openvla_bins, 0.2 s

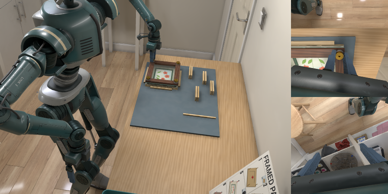R -261 286 1225, -4 79 61, 35 -56 75, 110. L 42 -227 1820, -4 79 61, 37 -56 74, 21. Base. Camera 1003, 4 -79 -61

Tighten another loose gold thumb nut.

128 128 128 128 128 128 255 128 128 128 128 128 128 26 128 128 128
